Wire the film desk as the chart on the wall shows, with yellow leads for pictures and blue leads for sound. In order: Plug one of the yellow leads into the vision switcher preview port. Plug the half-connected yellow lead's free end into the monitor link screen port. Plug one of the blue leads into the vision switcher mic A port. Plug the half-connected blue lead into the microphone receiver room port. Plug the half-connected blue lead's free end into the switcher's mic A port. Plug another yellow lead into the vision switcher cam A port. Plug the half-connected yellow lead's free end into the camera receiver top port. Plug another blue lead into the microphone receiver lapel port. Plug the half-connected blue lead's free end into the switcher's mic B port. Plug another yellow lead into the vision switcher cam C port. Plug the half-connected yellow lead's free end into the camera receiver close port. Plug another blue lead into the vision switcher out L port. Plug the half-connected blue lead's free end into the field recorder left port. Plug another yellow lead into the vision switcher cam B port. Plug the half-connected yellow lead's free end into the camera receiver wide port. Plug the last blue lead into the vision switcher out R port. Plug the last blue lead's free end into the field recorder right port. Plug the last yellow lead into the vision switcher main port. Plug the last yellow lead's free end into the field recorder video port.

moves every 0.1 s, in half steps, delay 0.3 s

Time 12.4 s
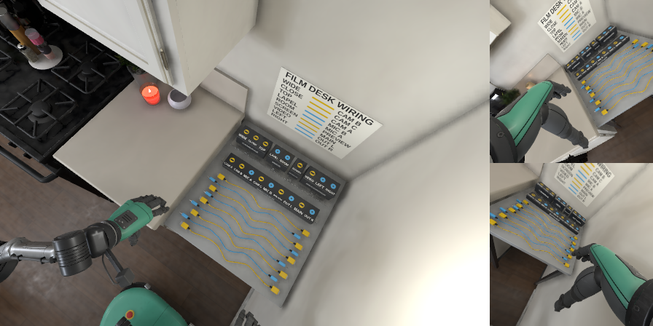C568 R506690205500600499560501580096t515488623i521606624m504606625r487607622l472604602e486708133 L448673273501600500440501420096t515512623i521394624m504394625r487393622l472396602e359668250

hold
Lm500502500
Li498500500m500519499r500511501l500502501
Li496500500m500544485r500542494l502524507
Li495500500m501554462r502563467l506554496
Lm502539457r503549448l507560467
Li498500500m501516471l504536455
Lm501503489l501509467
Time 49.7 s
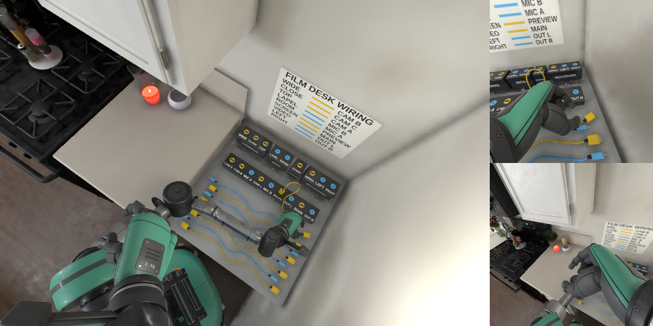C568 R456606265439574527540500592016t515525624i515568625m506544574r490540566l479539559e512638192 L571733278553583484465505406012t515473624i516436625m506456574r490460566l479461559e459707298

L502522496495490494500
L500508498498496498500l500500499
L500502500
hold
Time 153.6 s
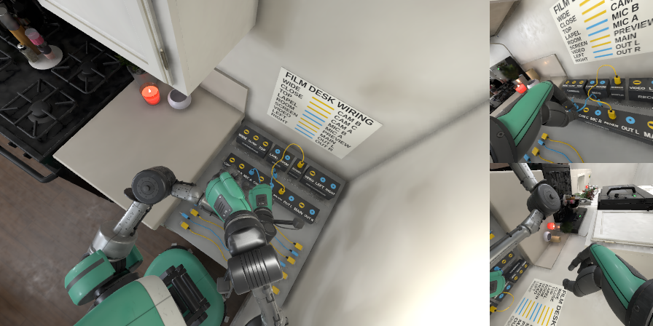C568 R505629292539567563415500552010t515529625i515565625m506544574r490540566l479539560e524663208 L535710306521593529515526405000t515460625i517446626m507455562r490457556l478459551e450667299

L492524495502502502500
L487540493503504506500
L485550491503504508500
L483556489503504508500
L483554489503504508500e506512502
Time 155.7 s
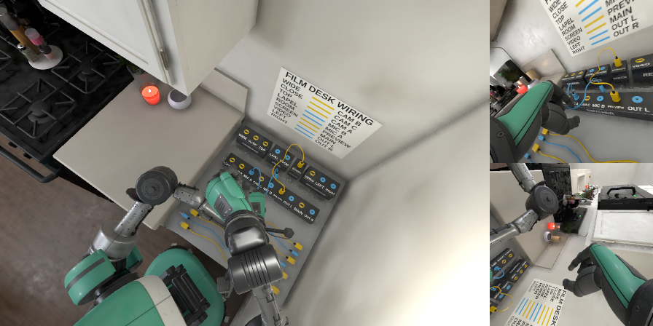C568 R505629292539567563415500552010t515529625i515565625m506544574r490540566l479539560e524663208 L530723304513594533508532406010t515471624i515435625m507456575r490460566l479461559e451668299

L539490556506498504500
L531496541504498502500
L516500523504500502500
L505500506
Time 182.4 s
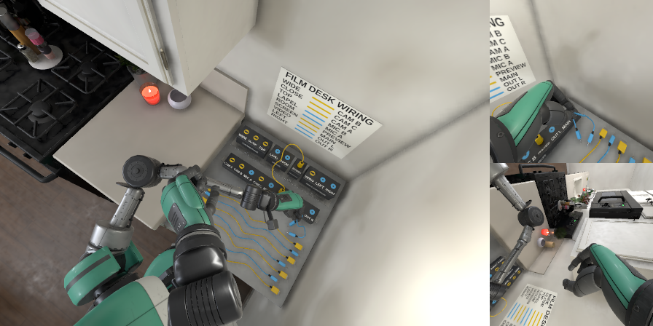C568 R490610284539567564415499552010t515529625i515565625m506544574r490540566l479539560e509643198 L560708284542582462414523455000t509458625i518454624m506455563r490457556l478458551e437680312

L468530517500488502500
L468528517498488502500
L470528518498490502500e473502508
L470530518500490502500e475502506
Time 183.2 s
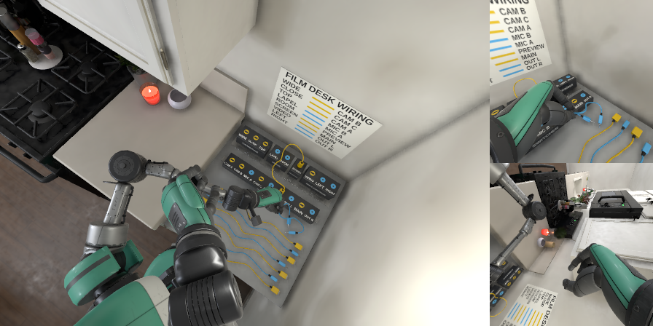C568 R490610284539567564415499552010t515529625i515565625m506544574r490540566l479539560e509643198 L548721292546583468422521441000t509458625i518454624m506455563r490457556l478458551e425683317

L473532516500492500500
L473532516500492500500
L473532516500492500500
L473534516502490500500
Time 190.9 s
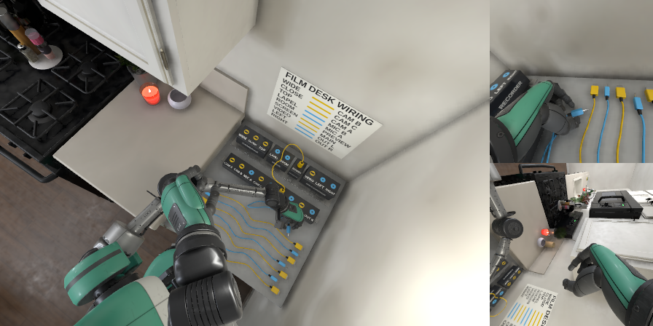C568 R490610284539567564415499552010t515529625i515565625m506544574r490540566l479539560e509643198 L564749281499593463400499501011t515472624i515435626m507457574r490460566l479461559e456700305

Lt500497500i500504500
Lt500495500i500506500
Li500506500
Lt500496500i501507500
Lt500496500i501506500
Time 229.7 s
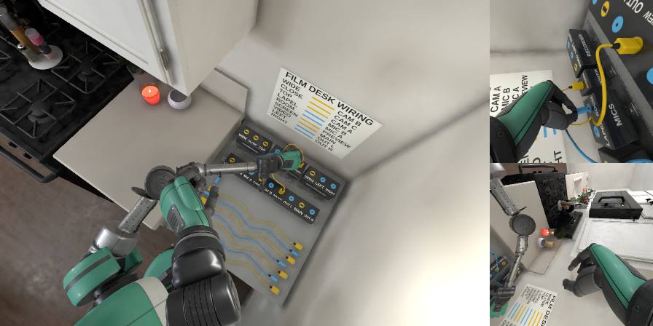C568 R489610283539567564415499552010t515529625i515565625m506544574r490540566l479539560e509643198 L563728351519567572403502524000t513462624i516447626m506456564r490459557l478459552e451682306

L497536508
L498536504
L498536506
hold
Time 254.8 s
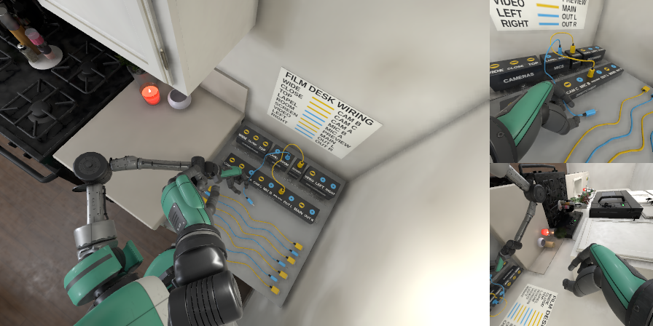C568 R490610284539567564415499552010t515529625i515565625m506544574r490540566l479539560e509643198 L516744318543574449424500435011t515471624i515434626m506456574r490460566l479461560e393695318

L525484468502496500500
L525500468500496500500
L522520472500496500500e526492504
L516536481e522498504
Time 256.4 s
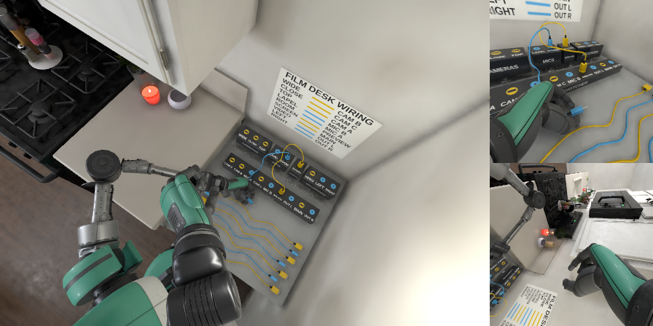C568 R489610284539567564415500552010t515529625i515565625m506544574r490540566l479539560e510643198 L523751310546574451427501432010t516471624i516435625m506456574r490460566l479461560e401693319

Lt501474489i504524489m500500497r500500497l501500497
Lt500483493i502516494m500500497r500500497
Lt499491497i500508498m500500497r500500497l501499497
Lt498499500i499500500m500500497r500500497
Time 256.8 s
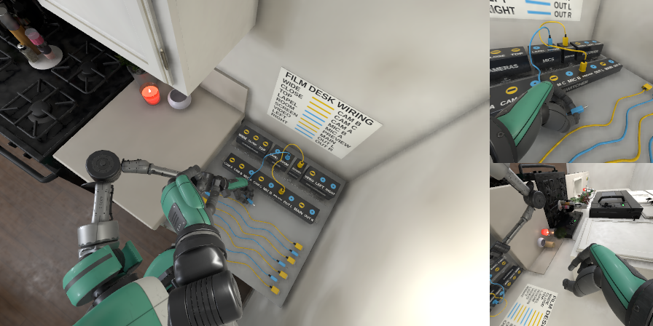C568 R490610284539567564415499552010t515529625i515565625m506544574r490540566l479539560e510643198 L523752310546574451427500432000t518465623i517443623m506456572r490460564l479461558e401693319

Lt498502501i499498501m500500497r500500497l500500498
Lm500500497r500499498l500499499
Lt499493498i501506498m500499500r499499500
Lt500482494i503517494m500500501
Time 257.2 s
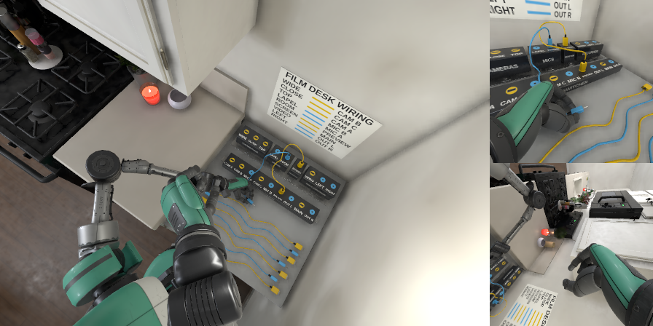C568 R489610284539567564415499552010t515529625i515565625m506544574r490540566l479539560e510643198 L523752310546574451427500432001t517465623i516442624m506456568r490460560l479460554e401693319

Lt502472488i505526488m500500499r500499500
Lt502471487i505526487m500500497r500499498l500500498
L500496500i505527487
L500490500t502471487m500499498r500499498l500499498
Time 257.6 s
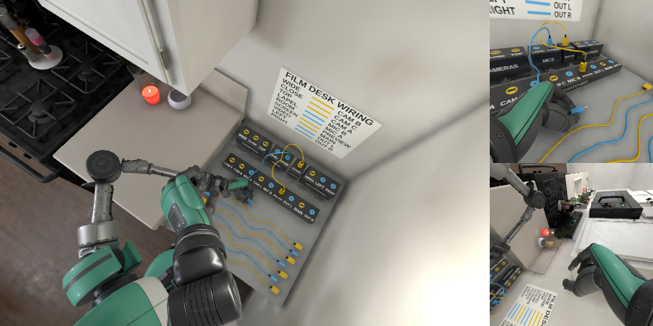C568 R489610284539567564415499552010t515529625i515565625m506544574r490540566l479539560e510643198 L523752310546574451427500432000t517465624i517443624m506456567r490459560l479459554e401693319

L500482500t502474488i505524488m500499498r500499498
L500476500t500481493i503518493l500499499
L500472500t500486496i502513496m500500498r500499498
L500470500m500500499
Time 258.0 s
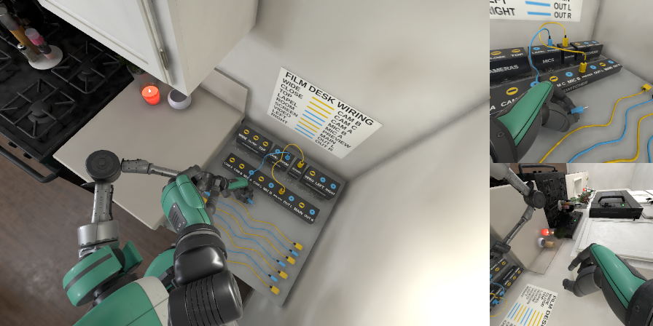C568 R490610284539567564415499552010t515529625i515565625m506544574r490540566l479539560e510643198 L523750310546574451427500432000t517464624i516443625m507455564r490458557l478458552e401693319

L500476500r500499500
hold
hold
hold
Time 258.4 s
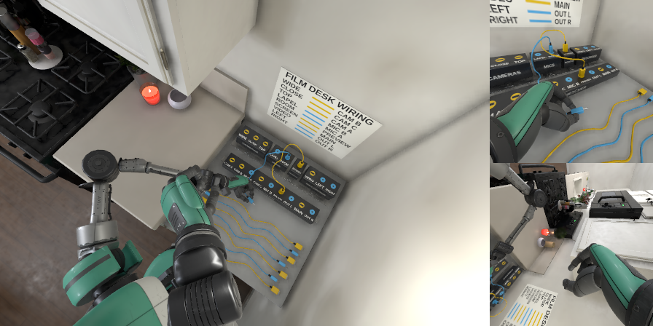C568 R489610284539567564415499552010t515529625i515565625m506544574r490540566l479539560e510643198 L523745310546574451427500432001t515464624i516443625m507455562r490457555l478458551e400692319

hold
L502492500508502503500
L502486500516506503500
L502478500526510506500
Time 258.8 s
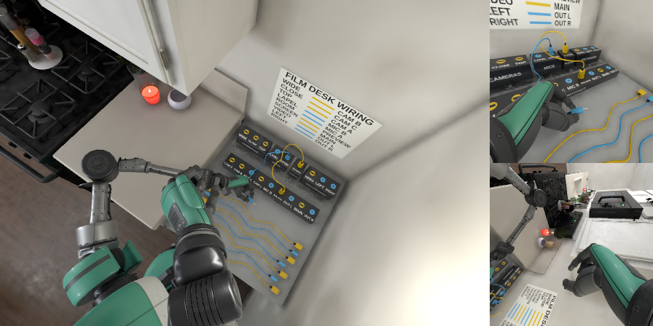C568 R490610284539567564415499552010t515529625i515565625m506544574r490540566l479539560e510643198 L523744310546574451427500432001t515464624i516443625m507455562r490456556l478458551e400691319

L502474500532512507500
L502468502536512507500
L503466506537512509500
L503464508537512509500e515466493
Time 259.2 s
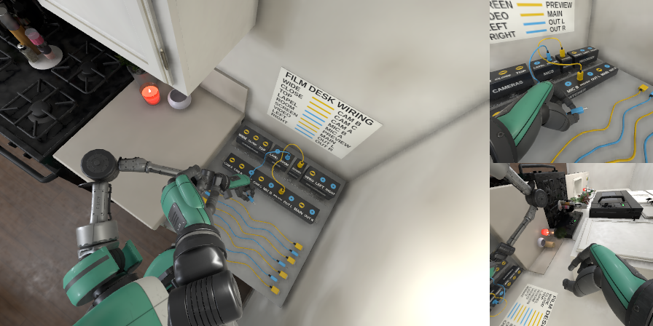C568 R490610284539567564415499552010t515529625i515565625m506544574r490540566l479539560e510643198 L523741310541582460423507436001t515464624i516443625m507455562r490456556l478458551e401690319

L503466510538512507500
L503468512538514507500
L503468512535514509500
L503470514535512509500
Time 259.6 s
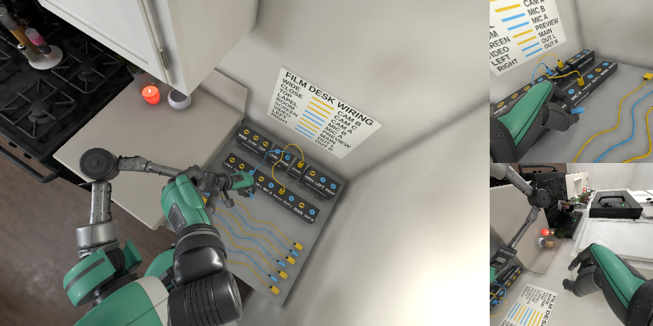C568 R490610284539567564415499552010t515529625i515565625m506544574r490540566l479539560e510643198 L523735312533592480418518446001t515464624i516443625m507455562r490456556l478458551e403684318

L505472516537512509500
L504476518538514507500
L504478518538514507500
L502480522535512509500e509478493
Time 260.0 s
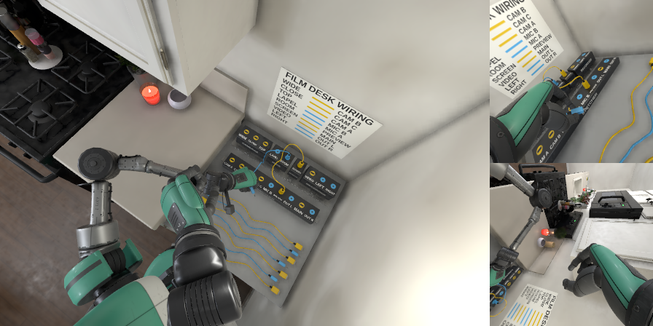C568 R489610284539567564415499552010t515529625i515565625m506544574r490540566l479539560e509643198 L524729316526597503412525460001t515464624i516443625m507455562r490456556l478458551e405679317

L502482522535512509500
L504484524538512507500
L504490526538512507500
L504496526538514507500
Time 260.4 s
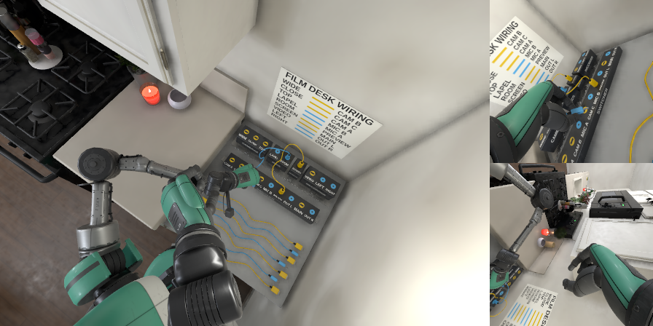C568 R490610284539567564415499552010t515529625i515565625m506544574r490540566l479539560e509643198 L524724322521594527407527476001t515464624i516443625m507455562r490456556l478458551e407676316

L504502526535514509500
L502510524535514509500e505516506
L502516522538512507500
L500522518538512507500t501484494i503515494
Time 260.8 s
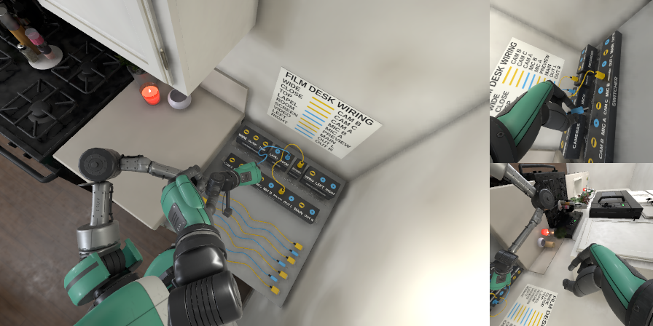C568 R490610284539567564415499552010t515529625i515565625m506544574r490540566l479539560e509643198 L525722328519585549404526493001t515464624i516443625m507455562r490456556l478458551e409674315

L501524512538514507500t501486495i502514495
L501522508536514507500e503526508
L500524504535512509500e507530509
L498522502534512507500e508518505
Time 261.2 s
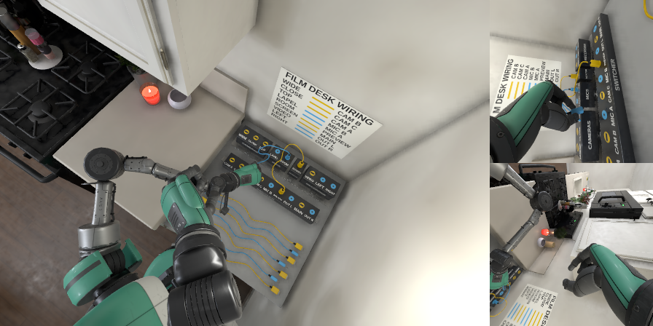C568 R489610284539567564415500552010t515529625i515565625m506544574r490540566l479539560e510643198 L525725333520570569402520508001t515464624i516443625m507455562r490456556l478458551e410676316

L498518500532512507500e506510502
L500512500522508504500
L500512498512504503500
L500508500
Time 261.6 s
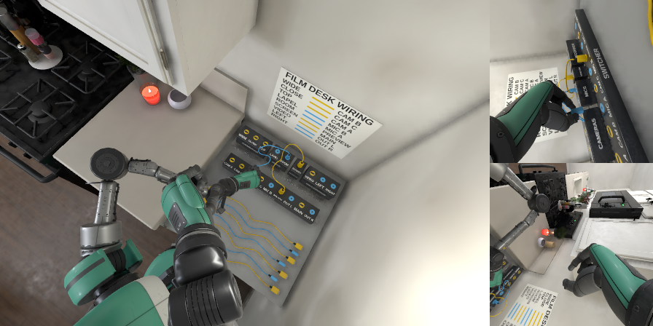C568 R490610284539567564415499552010t515529625i515565625m506544574r490540566l479539560e509643198 L526729335523552582403511520001t515464624i516443625m507455562r490456556l478458551e411681318

L500506500
L498502500500500500500
hold
hold
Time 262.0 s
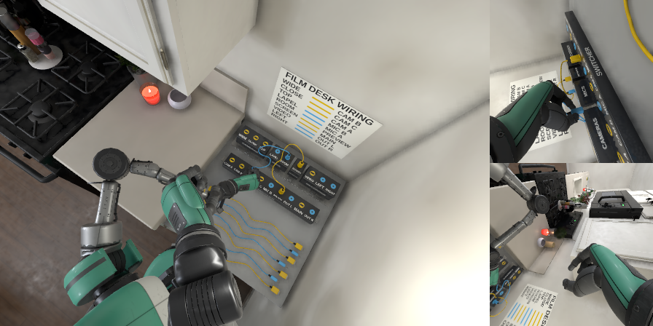C568 R490610284539567564415499552010t515529625i515565625m506544574r490540566l479539560e509643198 L526731335524546586403507524001t515464624i516443625m507455562r490456556l478458551e412682318

hold
hold
L500516504500500498500
L499530506498500496500
L498526506
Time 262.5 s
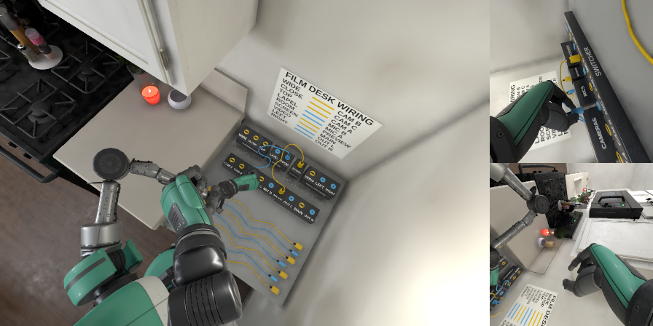C568 R490610284539567564415499552010t515529625i515565625m506544574r490540566l479539560e509643198 L526732335524546586403507524001t515464624i516443625m507455562r490456556l478458551e412683318

L500510502500500498500
L500504500
L500504498
L500504498
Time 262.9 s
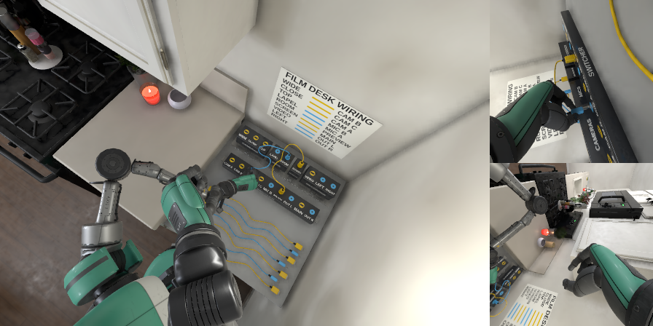C568 R490610284539567564415499552010t515529625i515565625m506544574r490540566l479539560e509643198 L525736336525546585403509524001t515464624i516443625m507455562r490456556l478458551e412685319

L500504500
L500506500
L498506500
L498506500e494516503
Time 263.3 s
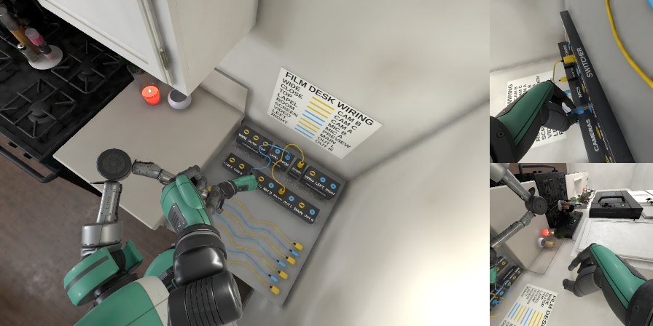C568 R490610284539567564415499552010t515529625i515565625m506544574r490540566l479539560e509643198 L526737336525545585403509524001t515464624i516443625m507455562r490456556l478458551e412686319

L498506500e494516503
Le498510502
Lt502483494i503517493
Lt503480492i504520491
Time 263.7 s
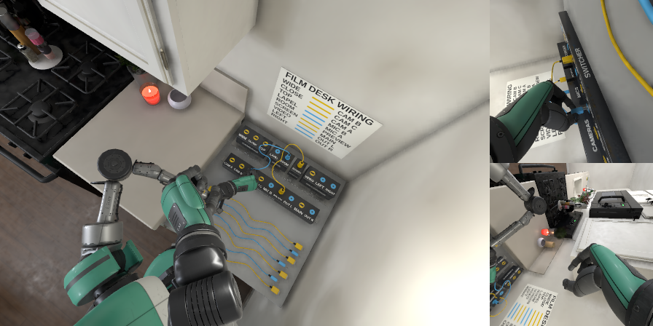C568 R490610284539567564415499552010t515529625i515565625m506544574r490540566l479539560e509643198 L525738336525545586403509524001t515464624i516443626m507455562r490456556l478458551e412688319

Lt503477490i504523489
Lt504474488i504525487
Lt504472487i502528485
Lt504471486i504530484
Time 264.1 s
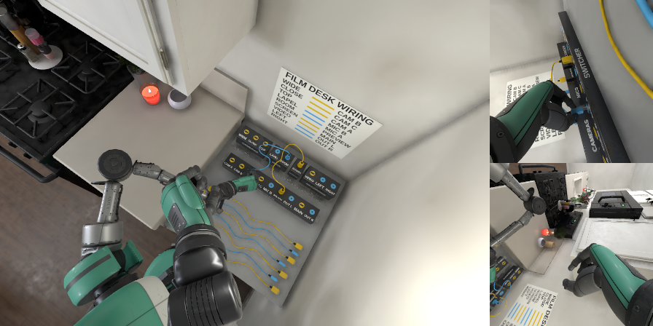C568 R490610284539567564415499552010t515529625i515565625m506544574r490540566l479539560e509643198 L526738336526545586403509524000t515464624i519443626m507455562r490456556l478458551e412689319

Lt505474489i505525488
Lt505472487i505527486
L498502502t506470486i506529485
L498506502
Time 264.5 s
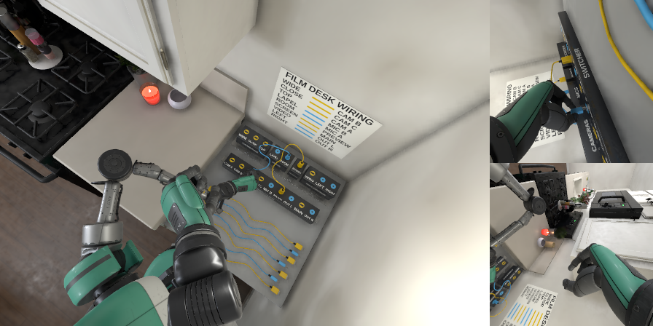C568 R489610284539567564415499552010t515529625i515565625m506544574r490540566l479539560e509643198 L525739336525545586403509524000t515463624i516443625m507455562r490456556l478458551e412689319

L496510502
L496514502
L496514504
L498514504
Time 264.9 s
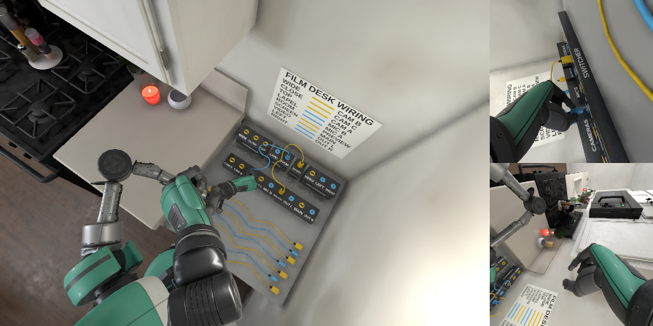C568 R489610284539567564415499552010t515529625i515565625m506544574r490540566l479539560e509643198 L525739336526545586403509524000t515463624i516443625m507455562r490456556l478458551e412689319

hold
hold
hold
hold
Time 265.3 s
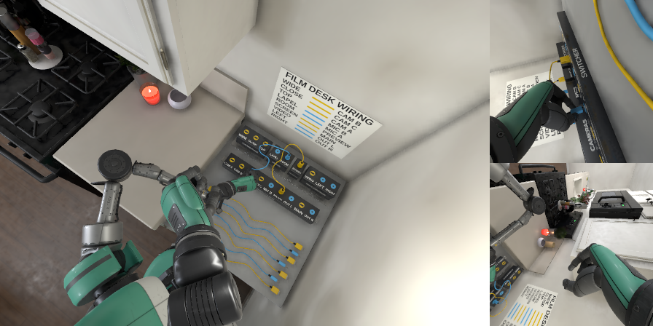C568 R490610284539567564415499552010t515529625i515565625m506544574r490540566l479539560e509643198 L525740336526545586403510524000t515463624i516443625m507455562r490456556l478458551e411690320

L498506502
L500504500t504477491i504523490
L500502500t501492497i501508497
L500498502498500502500t500501500i499500500
L502492502492500505500t500501500i499499500
L502486502485500511500t500502500i500499500
L504478502481502512500t500502500i500498500
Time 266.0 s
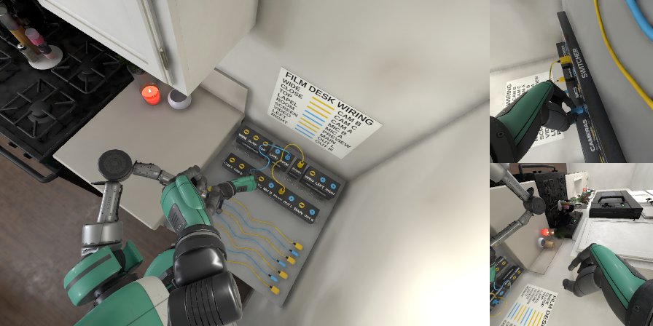C568 R490610284539567564415499552010t515529625i515565625m506544574r490540566l479539560e509643198 L525740336526545586403509524000t515464624i517442625m507455562r490456556l478458551e412690320

L502476500479502512500t500503499i500498499
L502478500479502512500t500502500
L502482502481500512500i500499500m500500502r500501502l500501501
L502490500487500507500m500501507r500502506l501502505
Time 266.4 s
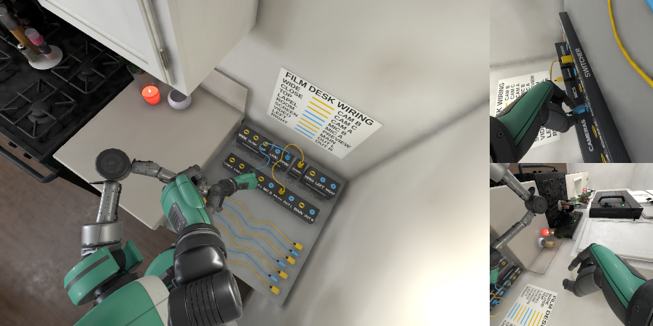C568 R490610284539567564415499552010t515529625i515565625m506544574r490540566l479539560e509643198 L525738337523554581403506524004t515467624i516440626m507455562r490456556l478458551e411686319

Li500499500m500501505r500501504l500501503
Lm500501507r500502505l501502505
Lm500499504r500501504l500501504
Lm499499503r500502503
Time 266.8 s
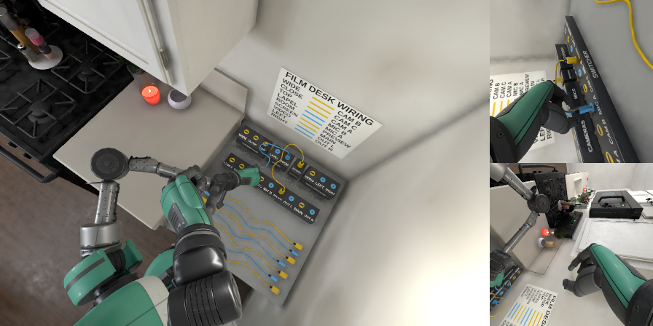C568 R489610284539567564415499552010t515529625i515565625m506544574r490540566l479539560e509643198 L525735336519566573403501524007t515469624i516438625m507455565r490458559l478459553e412681318

Lm499500502r500500502l500500502
Lr500500502
L498500502m500500502
L496502502t500498500m500500502
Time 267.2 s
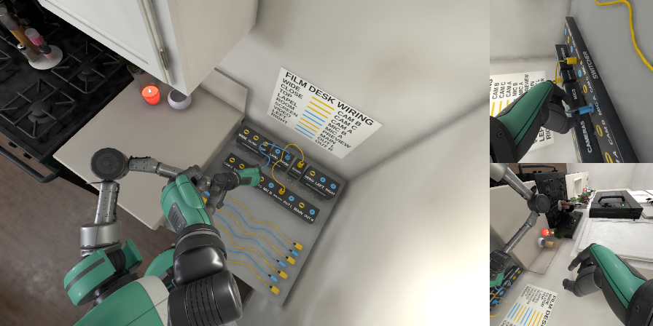C568 R490610284539567564415499552010t515529625i515565625m506544574r490540566l479539560e509643198 L525735336519566573403501524007t515469624i516437625m506455572r490460564l478461558e412681318

Lt500496500i500503500
L498502500
Lt500496500
Lt500497500i500503500
Lt500497500
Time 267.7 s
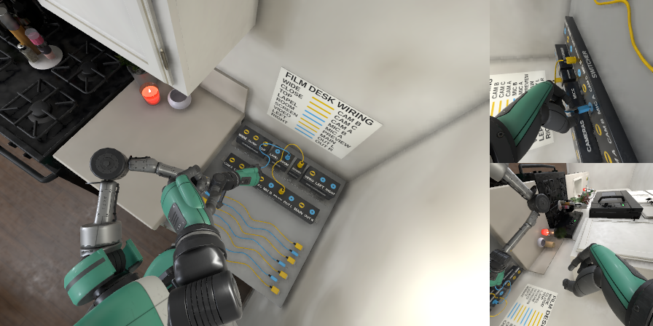C568 R489610284539567564415499552010t515529625i515565625m506544574r490540566l479539560e509643198 L525735336519566573403502524005t515467624i516438625m506456574r490460566l478461559e411681318

Lt500497500i500503500
Lt500496500i500503500
Lt499498500i500504500
Lt500497499i500502499
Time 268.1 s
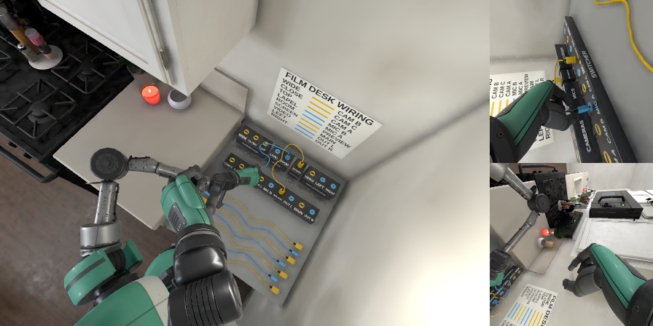C568 R490610284539567564415499552010t515529625i515565625m506544574r490540566l479539560e509643198 L525735337519566573403501524000t515463624i516442625m506456574r490460566l478461559e411682318

Lt501491497i502509497m500501498r500500498l501500499
Lt501485495i502514495m500500497r500500497l501500497
Lt501485495i502514495m500500497
Lm500500497r500500497l501500497
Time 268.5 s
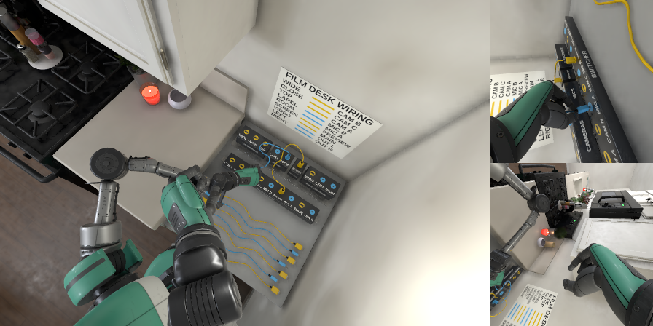C568 R490610284539567564415499552010t515529625i515565625m506544574r490540566l479539560e509643198 L525735336519566573403502524000t515462625i516443626m506456574r490460566l478461559e411682318

Lm500500497r500500497
L502502500m500500497l500500498
L502506498m500500497r500500497l500500498
L502510500
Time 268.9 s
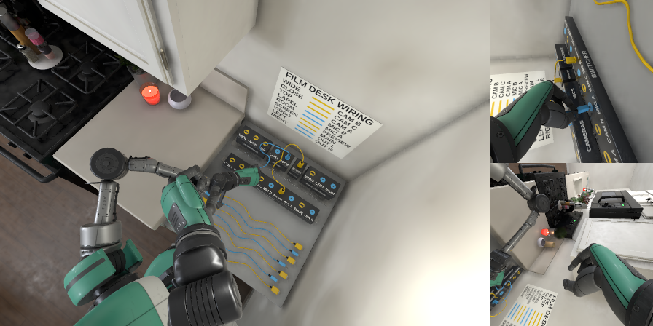C568 R489610284539567564415499552010t515529625i515565625m506544574r490540566l479539560e509643198 L525735336519566573403502524000t515460624i516444625m506456571r491460563l479461556e411682318

L498514500m500500497r499499497l500499498e504496498
L496516502500500502500e502500500
L496520504m500500497e500506502
L496522506m500500497r500499499l500499499
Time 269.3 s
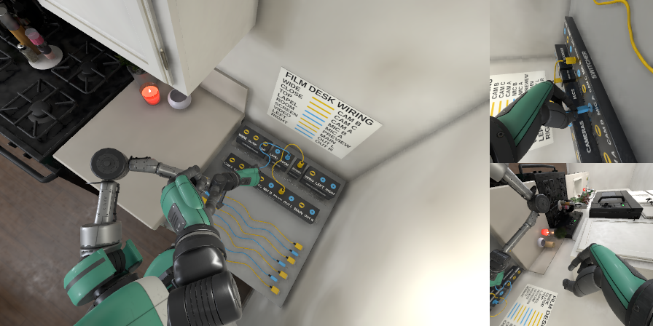C568 R489610284539567564415499552010t515529625i515565625m506544574r490540566l479539560e509643198 L525735336519566573403502524000t514460624i516444625m506456568r491460559l479461554e412682318

L494526505
L491528507
L491530507m500499499r500499499l500499499
L496532506
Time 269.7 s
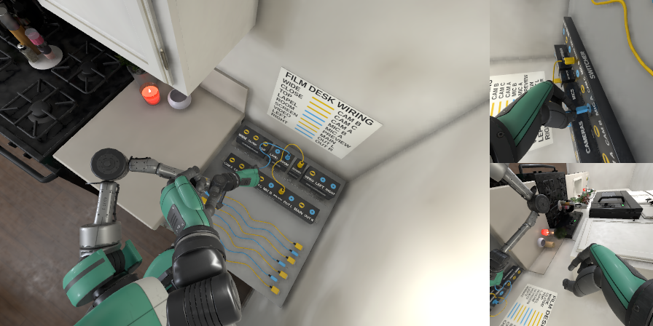C568 R489610283539567564415499552010t515529625i515565625m506544574r490540566l479539560e510643198 L525736336520565573403502524000t512459624i516444625m506456564r490459557l479459552e412682318

L498526506
hold
L493526507
hold
